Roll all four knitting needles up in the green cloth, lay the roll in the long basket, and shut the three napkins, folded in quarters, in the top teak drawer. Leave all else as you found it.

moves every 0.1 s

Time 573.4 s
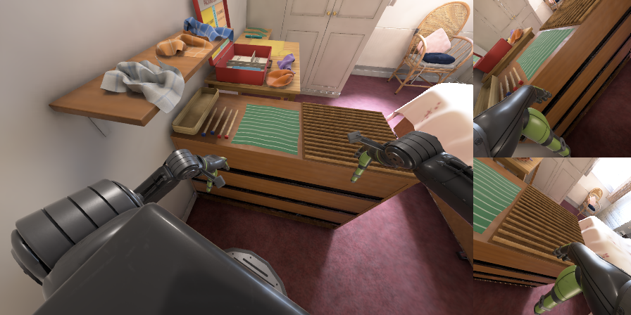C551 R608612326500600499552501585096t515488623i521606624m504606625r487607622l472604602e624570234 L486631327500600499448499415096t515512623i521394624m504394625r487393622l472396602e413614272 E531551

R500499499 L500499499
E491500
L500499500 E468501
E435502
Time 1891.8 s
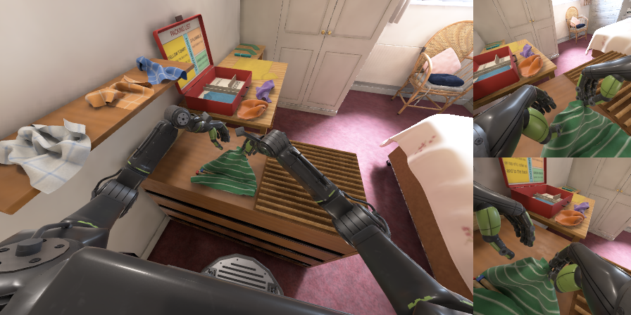C550 R507624360460591506515500599000t515547621i521558626m504554624r487551622l473553609e575603280 L486619368538590480454500411033t515477624i521429625m504428625r487428622l472426609e415602298 E512550

R507496499500501499500 L493496507502509502500
R506496499500502498500 L493496507502508502500t500504500i500497500m500497500r500497500l500497500
R505496499500502498500 L494496506501508502500
R505496499 L495497505501507502500t501504500i500497500m500497500r500497500l500497500
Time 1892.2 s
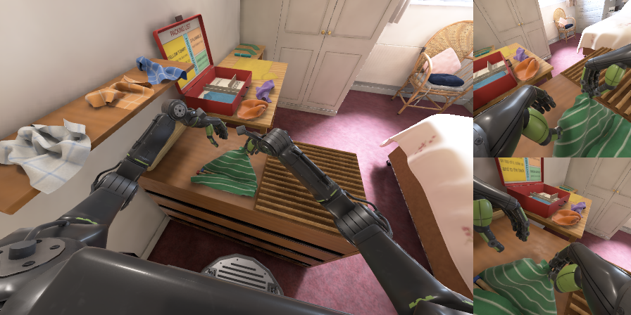C550 R510623360462592507517500599000t515547621i521558626m504554624r487551622l473553609e576602280 L482618372532592477441500419041t515481624i521425625m504425625r487424622l472423609e416599302 E512550

R505496499500501499500 L496497504501505502500
R503497498500501499500 L498498502501503501500t500501500
R501498499 L499498500
hold
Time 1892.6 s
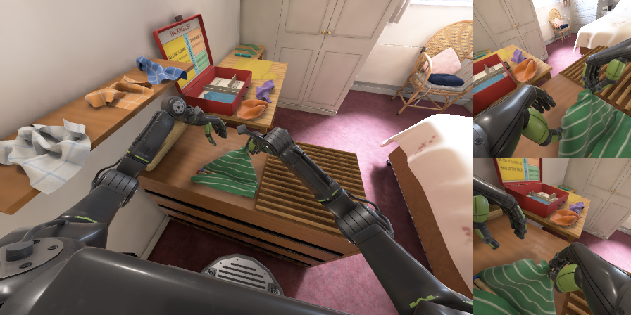C550 R511622359463593507518500598000t515547621i521558626m504554624r487551622l473553609e577602280 L481618373530593477438500421045t515483624i521424625m504423625r487423622l472421609e416597303 E512550

hold
hold
hold
R500499496 L502500499501502501500t500501500i500499500m500499500r500499500l500499500
R500498492 L503500499501504501500t500502500i500498500m500498500r500498500l500498500
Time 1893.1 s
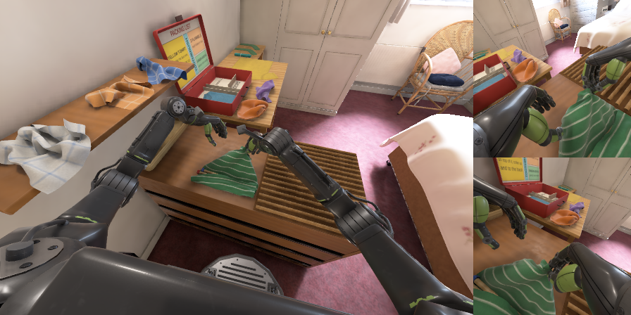C550 R511622359463593507518500598000t515547621i521558626m504554624r487551622l473553609e577602280 L481618373529593477438500422045t515483624i521423625m504423625r487422622l472421609e416597303 E512550

R500499490 L504500499501505502500
R499499489500500499500 L505501499502505502500t500502500i500498500r500498500l501498500
R499499488e503500499 L505502499503506502500m500499500
R498498487 L505501499503506502500t500502500i500498500m500498500l500498500
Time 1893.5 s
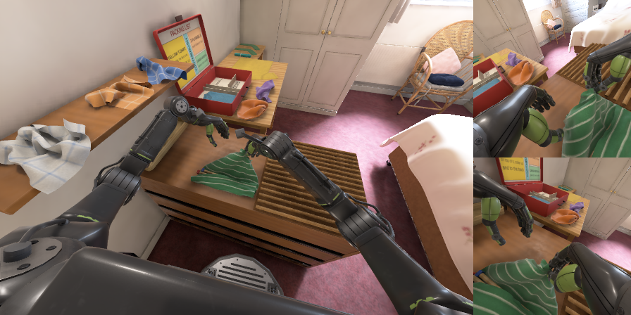C550 R510622355464593507518499598000t515547621i521558626m504554624r487551622l473553609e578603279 L483619373525594477431501427049t515485624i521421625m504421625r487420622l473418609e418597305 E512550

R499498487 L505501499502507502500r500499500
R499499487499500499500 L506502499502507502500t500502500r500498500
R499499486 L506502499503507502500i500499500l500499500
R498498485 L505501499503507502500i500498500m500499500l500498500
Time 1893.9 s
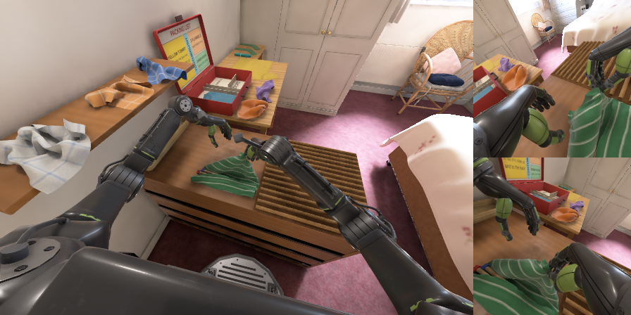C550 R509622350465593507518500598000t515547621i521558626m504554624r487551622l473553609e579604277 L485620373520596478424501435053t515487624i521420625m504419625r487419622l472417609e420596306 E512550

R498499486 L505501499502507502500l500499500
R498499487 L506502499502507502500t500502500m500498500r500498500l500499500
R498499487500500499500 L506502499503506502500
R499498488 L505501499503506502500i500498500m500498500l500498500
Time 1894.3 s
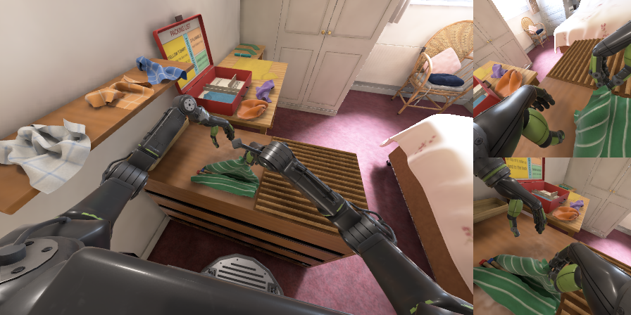C550 R509622344465594507518500598000t515547621i521558626m504554624r487551622l473553609e579606275 L487621373515597480418501443056t515489624i521418625m504418625r487417622l472415609e423595308 E512550

R499498489 L504501499502505502500
R499499490 L504501499501504502500t500502500m500498500r500499500
R499499492 L503501499501504501500
R500499494 L502500499502503501500
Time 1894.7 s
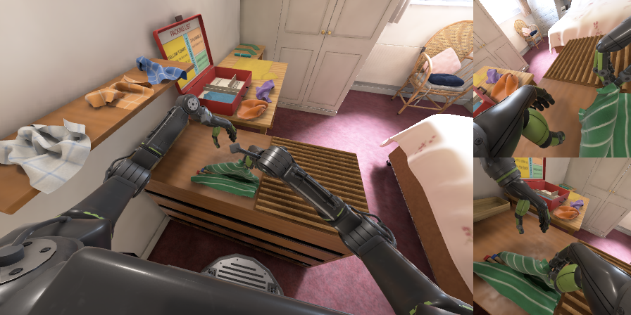C550 R508622340466594507518500598000t515547621i521558626m504554624r487551622l473553609e579607274 L488622373511598481414500449059t515490625i521416625m503416625r487416622l472413609e424594309 E512550

hold
R501499498500500499500 L501498499
L501498499500500500500
hold
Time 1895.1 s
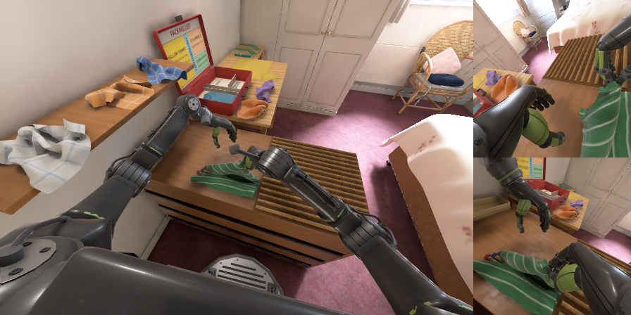C550 R508622339466594507518500598000t515547621i521558626m504554624r487551622l473553609e579607274 L488623373510598482413500450060t515491625i521416625m503415625r487416622l472413609e424594309 E512550

hold
R498499494502500499500 L500499498
R495500489504501499500 L501500497500499500500
R493501484506501498500e500505495 L501500496500498500500
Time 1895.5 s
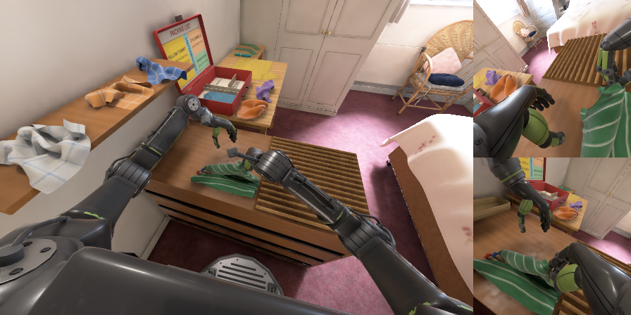C550 R507622337468594509519497598000t515547621i521558626m504554624r487551622l473553609e579608273 L488623373511598482414500450060t515491625i521416625m503415625r487416622l472413609e424594309 E512550

R492501482507501497500 L501500496500497500500
R492501481507501497500 L500500496500497500500
R492501481507501497500 L501500495500498500500
R492502482507502497500 L501501495500498500500
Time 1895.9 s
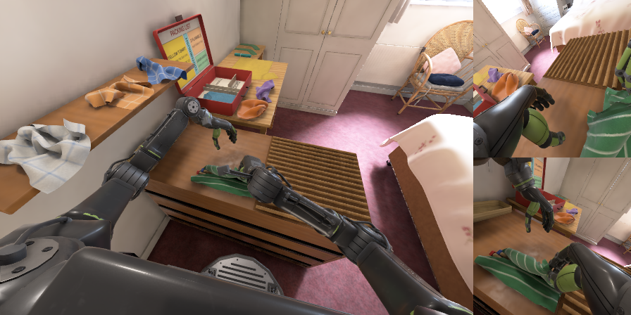C550 R503622330472594520520485597000t515547621i521558626m504554624r487551622l473553609e578611270 L488623371511598482416500446060t515491625i521416625m503415625r487416622l472413609e423596308 E512550

R493503483507502497500 L501501495500497500500
R493505484506501497500 L501501495
R494507485506501496500 L501501496500498500500
R494510486507502496500e496505493 L501501496500498500500
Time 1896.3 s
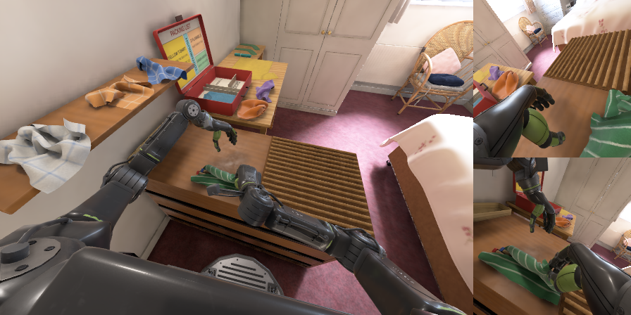C550 R500625324478593530521475594000t515547621i521558626m504554624r487551622l473553609e575615267 L489624370512598483417500443060t515491625i521416625m503415625r487416622l472413609e422597306 E512550

R494512486507502497500e496506492 L500501495500498500500
R495513487507502497500e496507491 L500501494500498500500
R495513487507502497500e495508491 L500502494500498500500
R495512488506502497500e495506492 L501501495500498500500
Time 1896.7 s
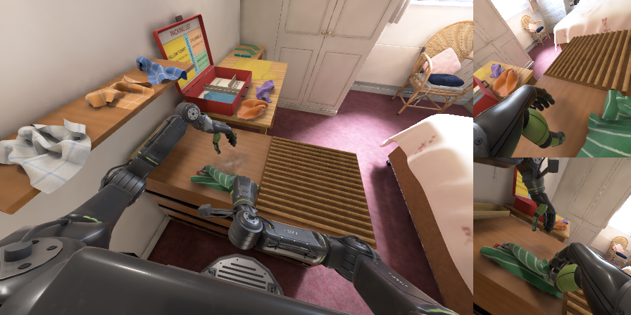C550 R498630319483590541523463590000t515547621i521558626m504554624r487551622l473553609e573618263 L488625368513598483419500441060t515491625i521416625m503415625r487416622l472413609e420599305 E512550

R496513489505502498500 L501501496500498501500
R497510492505502498500 L501501496
R497507493504501498500 L501501496500499500500
hold
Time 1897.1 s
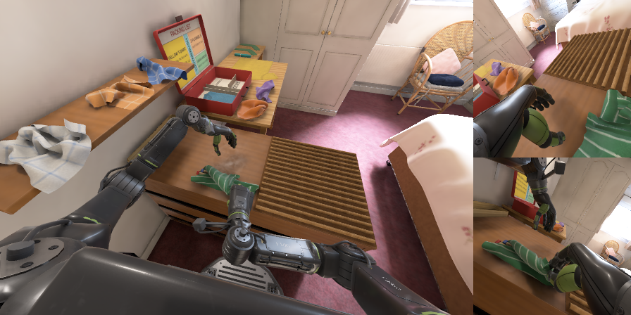C550 R496635316488587547524456587000t515547621i521558626m504554624r487551622l473553609e571620260 L489626366513598483421500439060t515491625i521416625m503415625r487416622l472413609e420600303 E512550

R500500498
hold
hold
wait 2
R501500500
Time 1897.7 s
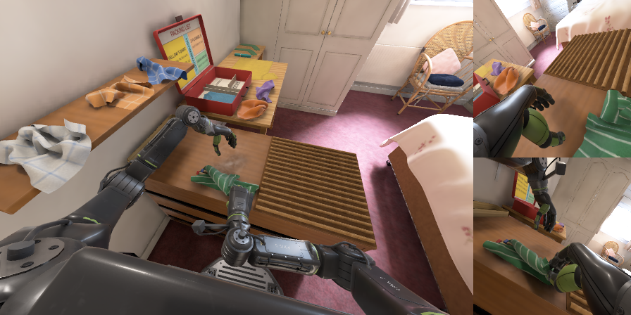C550 R496635316488587547524456587000t515547621i521558626m504554624r487551622l473553609e571620260 L489626366513598483421500439060t515491625i521416625m503415625r487416622l472413609e420600303 E512550

R502500500
hold
hold
hold
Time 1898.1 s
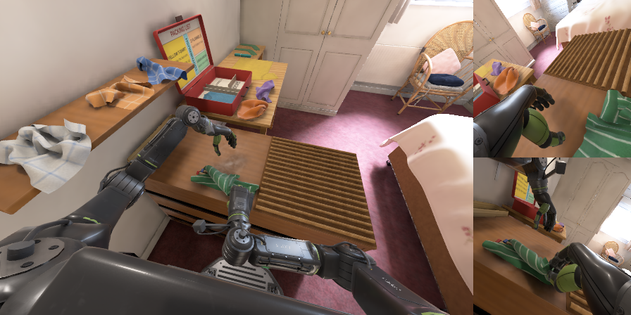C550 R497636316488587547524456587000t515547621i521558626m504554624r487551622l473553609e572620260 L489626366513598483421500439060t515491625i521416625m503415625r487416622l472413609e420600303 E512550

hold
R500500498501500500500 L502500497499498501500t500499500m501501500l500501500
R500502497502500500500 L504502494498496502500i500501500m501500500r500501500l500502500
R500504496503500499500 L506503491497494504500t501494500i499504500m500502500
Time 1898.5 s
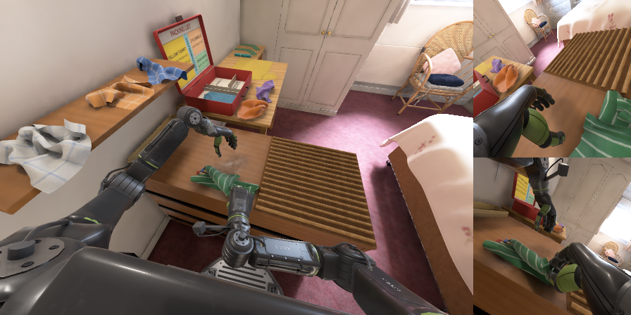C550 R496637315488586549524454586000t515547621i521558626m504554624r487551622l473553609e572620259 L489627365511598482423497436058t515490625i521417625m504416625r487416622l472415609e420600303 E512550

R500505496504500499500 L507503489496493504500t500497500i500502500m500503500r500502500l500501500
R500506496504500499500 L507504488495493504500t501492500i500504500
R500506496504500499500 L508505488495492505500t500499500i500501500m500502500r500502500l500502500
R500506496504500499500 L508505488495492505500t500496500i500503500
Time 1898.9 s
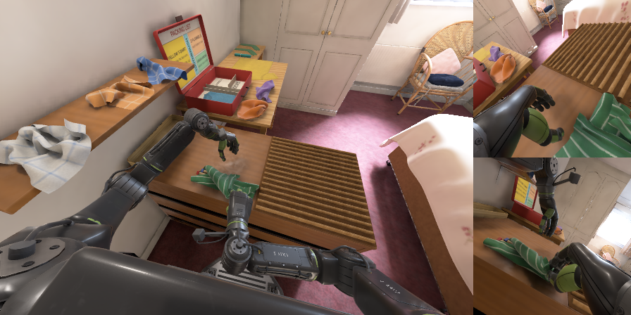C550 R496639314490584553523450583000t515547621i521558626m504554624r487551622l473553609e572621258 L492629361508597477431488429049t515484625i521420625m504419625r487418622l472416609e422601303 E512550

R500506496504500499500 L508505487495492505500t500501500i500501500r500502500l500502500
R499507495504500499500 L508505487494491505500t500502500m500502500
R499506495504500499500e500501499 L509504487494491505500t500500499m500501500r500502500l500501500
R500506496504500499500 L508504488495492505500t499500500m500502500
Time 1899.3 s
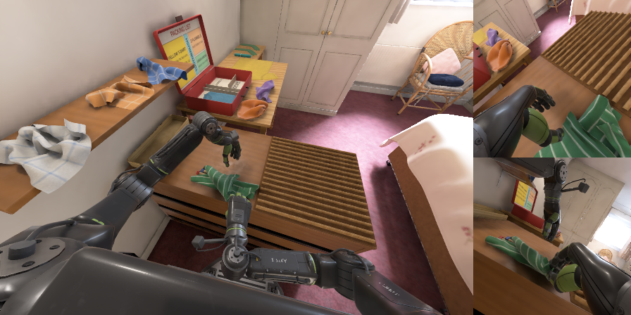C550 R496642313491580559522444580000t515547621i521558626m504554624r487551622l473553609e571622256 L495632355504595468443476421048t515484624i521421625m504420625r487420622l472418609e425602303 E512550

R500505497504500499500 L507504489495493505500t500499500m500501500r500502500l501502500
R500505496504500500500 L506504490496493505500t500495500i500503500m500502500
R500505497503500500500 L506503490496494504500t500498500m500503500r500502500l500502500
R500504497502500499500 L505502492497495503500t500493499i500504499
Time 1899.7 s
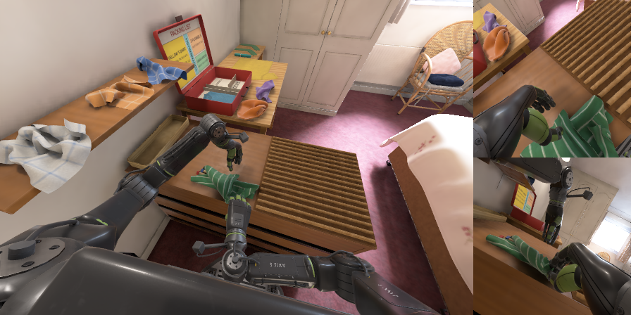C550 R496644312492577563521440577000t515547621i521558626m504554624r487551622l473553609e571622255 L497634351501593463452468418043t515481624i521424625m504423625r487422622l473420609e428603304 E512550

R500502498502500499500 L504502494498497502500t500501500i500501500l500501500
L502501496499498501500i500499500
hold
hold
hold
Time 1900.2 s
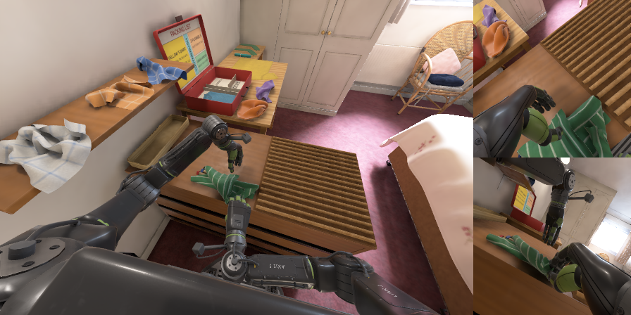C550 R496645312493576564521438576000t515547621i521558626m504554624r487551622l473553609e571622255 L498634349501592461456466417043t515482624i521424625m504424625r487423622l472421609e429604304 E512550

L501502499t500501500i500499500m500499500l500499500
L502507498501500501500t500502500i500498500m500498500r500499500l500498500
L502510498t500502500
L502511498502499501500t500503500i500498500m500498500r500498500l500498500
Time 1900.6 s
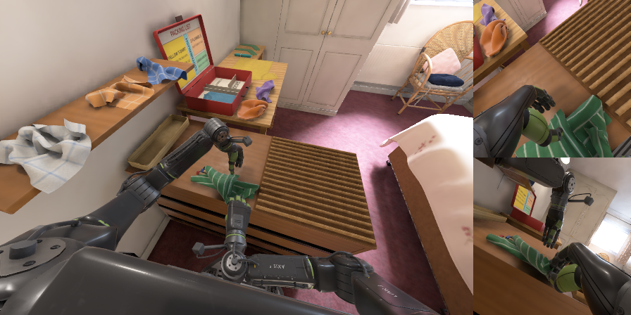C550 R496645312493576564521438576000t515547621i521558626m504554624r487551622l473553609e571622255 L499637349500592462456466417045t515483624i521423625m504423625r487422622l472420609e430605303 E512550

L501512498t500502500
L502512497502499500500t500502500i500498500m500498500r500498500l500498500
L501511498
L501509498501499501500
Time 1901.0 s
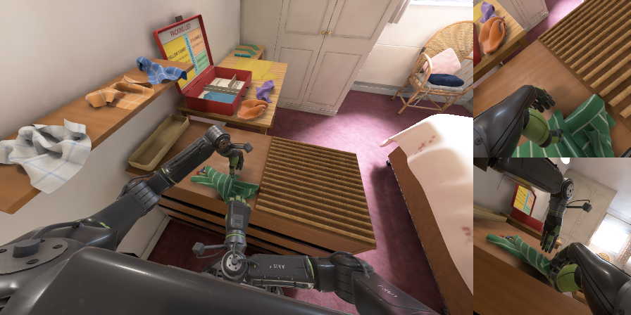C550 R496645312493576564521438576000t515547621i521558626m504554624r487551622l473553609e571622255 L499643349500593464457468415050t515486624i521420625m504420625r487420622l472418609e429607301 E512550

L501508499
L501506499501500500500
L500505499
L500504499
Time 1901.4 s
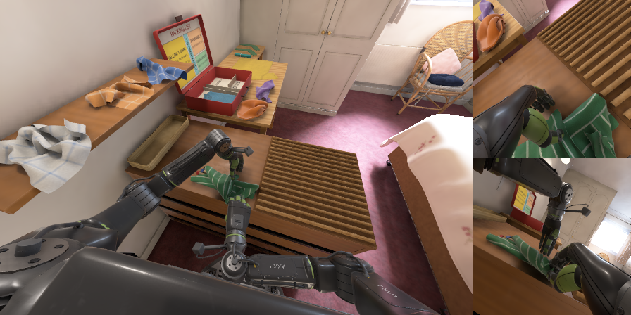C550 R496645312493576564521438576000t515547621i521558626m504554624r487551622l473553609e571622255 L499646348500594465458468415051t515486624i521420625m504420625r487420622l472417609e429608299 E512550

L500504499
L501503499
L500502499
L500501499
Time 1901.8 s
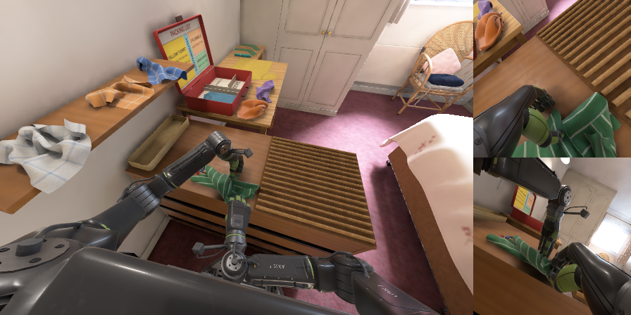C550 R496645312493576564521438576000t515547621i521558626m504554624r487551622l473553609e571622255 L499648348500594465458468415051t515486624i521420625m504420625r487420622l472417609e429609299 E512550

hold
L500500499
hold
hold
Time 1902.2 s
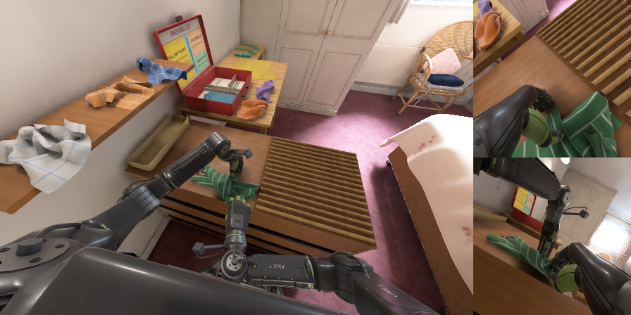C550 R496645312493576564521438576000t515547621i521558626m504554624r487551622l473553609e571622255 L499649348500594465458468415051t515486624i521420625m504420625r487420622l472417609e429609299 E512550

hold
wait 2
Lt500499500r500504500l500504500
L500499499498499501500t501494500i500502500m500502500r500506500l500506500
L500499498497499501500t500497500i500504500m500504500r500502500l500503500
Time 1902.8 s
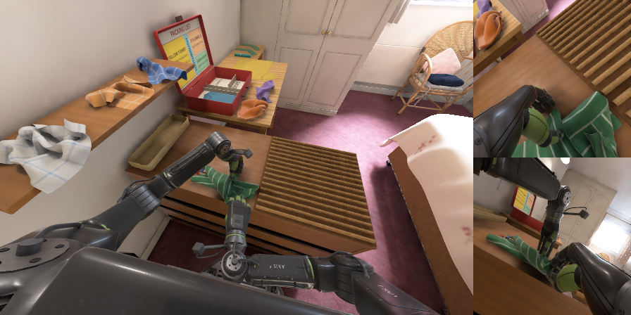C550 R496645312493576564521438576000t515547621i521558626m504554624r487551622l473553609e571622255 L499649348500593464459467415049t515484624i521420625m504420625r487423622l472421609e430609299 E512550

L500499497497499501500t500495500i500503500m500502500r500503500l500503500
L500499497497499502500t501489498i500506499m500503499r500503500l500503500
L500499498496499502500t501488498i500506499m500503499r500504500l500504500
L500499498496499502500t501484497i500509499m500506499r500503500l500503500
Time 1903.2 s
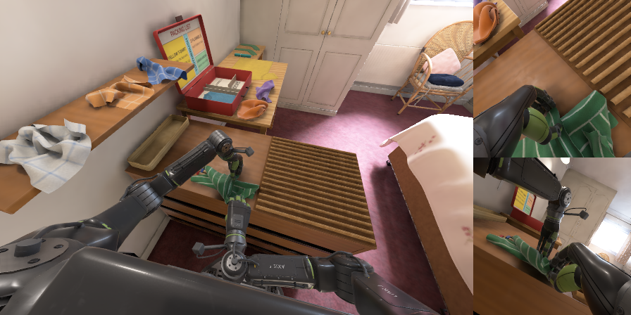C550 R496645312493576564521438576000t515547621i521558626m504554624r487551622l473553609e571622255 L499649347498591459461462416032t516473623i521427624m504425625r487427622l472425609e431608300 E512550

L499499498497499502500t501486497i500508499m500506499r500503500l500503500
L500499497497499501500t501489497i500507499m500506499r500504500l500504500
L500499497497499501500t500497500m500505500r500505500l500505500
L499499498497499501500t498515504i500496502m500500502r501500500l501500500
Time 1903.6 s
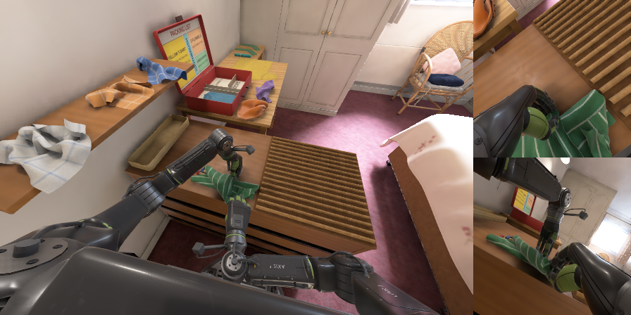C550 R496645312493576564521438576000t515547621i521558626m504554624r487551622l473553609e571622255 L499649346497589455463457418011t517460620i521436623m504431624r487431622l472429609e432607301 E512550

L499498498498500501500t498514504i500496502m500500501r501500500l501500500
L500498498498500501500m500500501r500499500
L500498497498499501500i500499500m500499500r500503500l500503500
L499499498498499501500t501493499i500503500m500501500r500505500l500505500
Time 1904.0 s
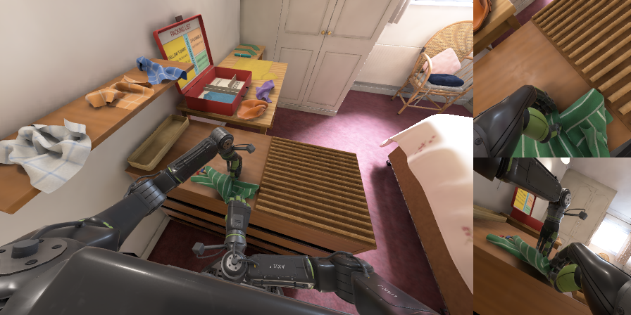C550 R496645312493576564521438576000t515547621i521558626m504554624r487551622l473553609e571622255 L498649346496587452464454419026t515473624i521432625m504432625r488432622l473430609e433607302 E512550

L499499498498499501500t501485497i500507499m500504499
L500498498t502481494i499509497m500505498
L500498498499500501500t501485495i499508497m500505498r500503500l500502500
Lt501494498i500504499m500503499l500503500
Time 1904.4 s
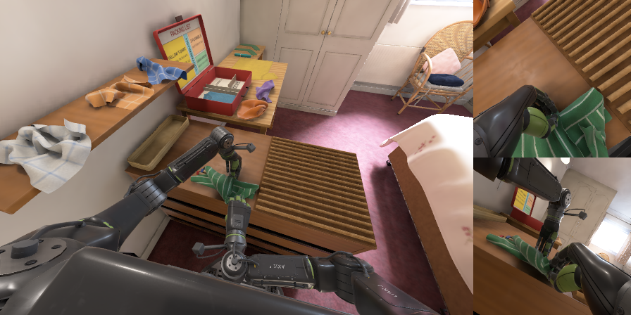C550 R496645312493576564521438576000t515547621i521558626m504554624r487551622l473553609e571622255 L498648345495586449466451420001t517455619i520441623m504437623r488437622l473435609e434607302 E512550

Lt500501501i500501501m500502501
Lt498517505i501494502m500498502r500497500l500497500
Li500494502
hold
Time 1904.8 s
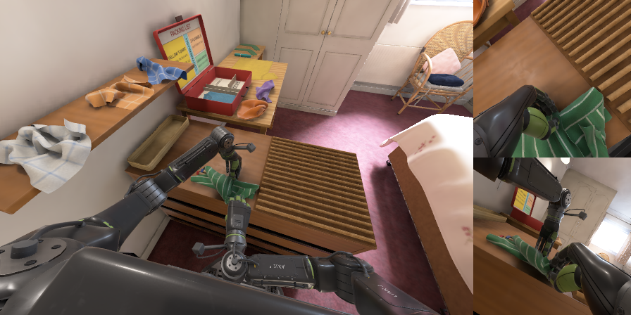C550 R496645312493576564521438576000t515547621i521558626m504554624r487551622l473553609e571622255 L498648345495586449466451420010t515463622i521439624m504437625r488437622l473435609e434607302 E512550

hold
hold
L501496500501500500500t500502500i500499500m500499500r500499500l500499500
L501492500i500498500m500498500r500498500l500498500
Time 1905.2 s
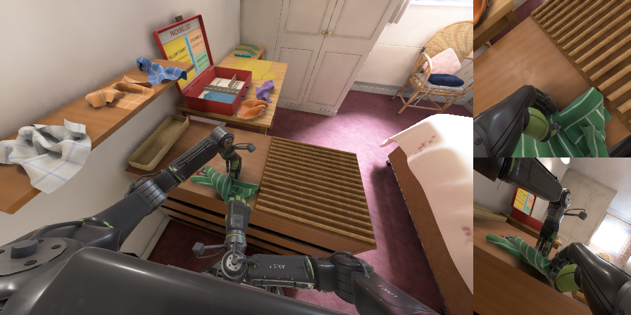C550 R496645312493576564521438576000t515547621i521558626m504554624r487551622l473553609e571622255 L498648345495586449466451420020t515471624i521436625m504436625r488435622l473433609e434607302 E512550

L500489501502501499500
L500489501503501499500t501502500i500498500m500498500r500498500l500498500
L501489501503501499500
L501489500502501499500i500498500m500498500r500498500l500498500
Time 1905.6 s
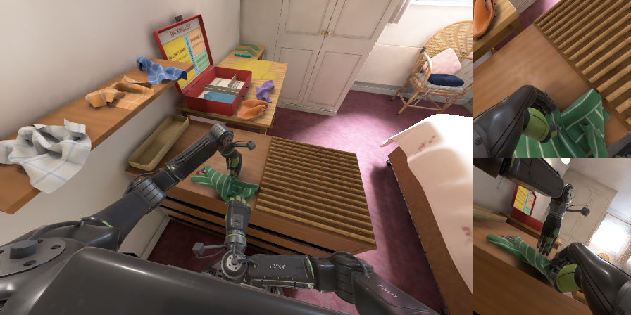C550 R496645312493576564521438576000t515547621i521558626m504554624r487551622l473553609e571622255 L498644346495588452464454419025t515473624i521433625m504433625r488433622l472431609e433606303 E512550

L500490499503503498500t500501500l500499500
L500491497504505498500l500499500e491497500
L500491495505507497500
L500490495506509496500t500502500i500499500m500499500r500499500l500499500
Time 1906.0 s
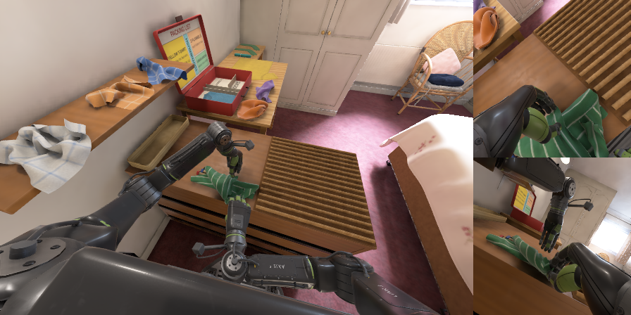C550 R496645312492576564521438576000t515547621i521558626m504554624r487551622l473553609e571622255 L498640345495591458457460419027t515474624i521432625m504432625r488431622l472429609e430605303 E512550

L499491494507512496500
L499492493507514496500l500499500
L500493492507515495500
L499493492507516495500i500499500m500499500r500499500l500499500
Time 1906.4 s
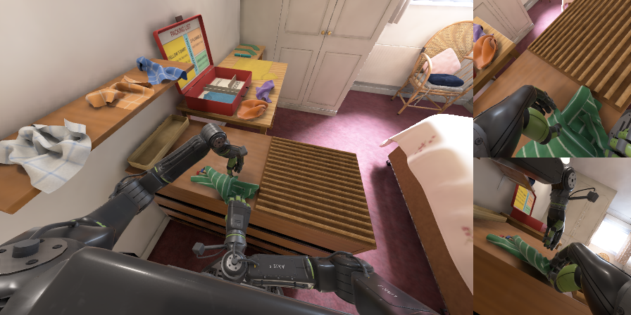C550 R496645312492576564521438576000t515547621i521558626m504554624r487551622l473553609e571622255 L497637343494595469439472426029t515475624i521431625m504431625r488430622l472428609e424605301 E512550

L499493492507517495500
L500494493506517495500t500501501m500499500l500499500
L500496494505516495500
L500497496504515496500
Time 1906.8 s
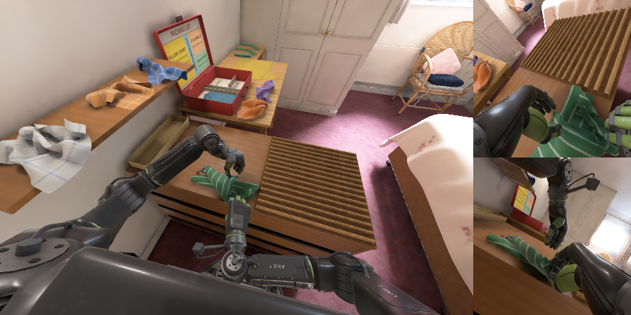C550 R496645312493576564521438576000t515547621i521558626m504554624r487551622l473553609e571622255 L497635341495598479420484442031t515476625i521430625m504430625r488429622l472428609e419605299 E512550

L501498497503515496500
L501499497502515497500i500499500l500499500
L501500497502516497500
L501500498502517497500
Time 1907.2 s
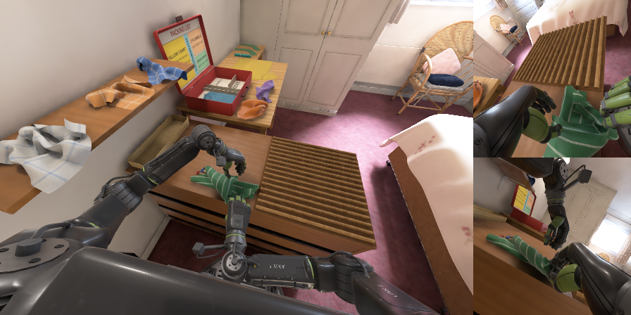C550 R496645312493576564521438576000t515547621i521558626m504554624r487551622l473553609e571622255 L497635340496599484408490462032t515477625i521429625m504430625r488429622l472427609e418604299 E512550

L501500498502517496500
L502500497502518496500t500501500m500499500r500499500
L501500498502517497500
L501500498501516498500
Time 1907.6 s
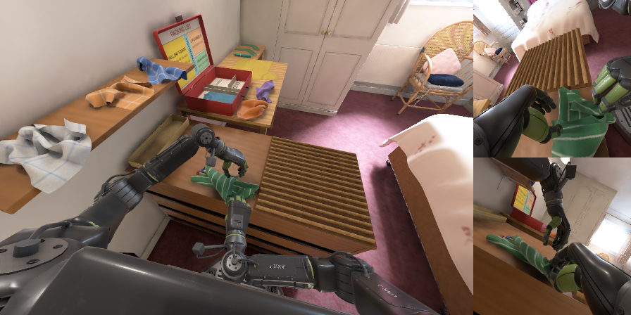C550 R496645312493576564521438576000t515547621i521558626m504554624r487551622l473553609e571622255 L498636340497599488401496487033t515477625i521429625m504429625r488429622l472427609e418603300 E512550

L501500498501515498500
L501500498501513498500
L501500498501510498500
L501499498501508498500
